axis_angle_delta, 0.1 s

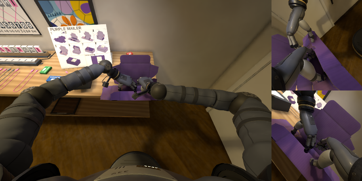R 534 -34 856, 27 10 -96, 90 32 29, 47, tips 20 22 124, 21 84 125, 4 84 125, -12 85 122, -27 87 109. L 549 59 817, 6 -1 -100, 8 100 0, 76, tips 18 0 124, 19 -92 125, 4 -91 125, -12 -93 122, -28 -94 107. Base. Head 0 52. Camera 121 0 1363, 62 0 -79, 0 -100 0

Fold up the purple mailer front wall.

right position: -1.8 -0.2 0.7; rotation: 0.39 -0.92 -0.04 1.8; gripper: 4.5; thumb: 0.0 0.1 0.0; index: 0.0 0.0 0.0; middle: 0.0 0.0 0.0; ring: 0.0 0.0 0.0; little: 0.0 0.1 0.0
left position: -0.1 0.3 -1.6; rotation: 0.36 0.64 -0.68 0.7; gripper: 7.4; thumb: -0.3 -0.2 0.0; index: 0.1 0.1 0.0; middle: 0.0 0.1 0.0; ring: 0.0 0.0 0.0; little: 0.0 0.0 0.0
head: -0.1 0.0
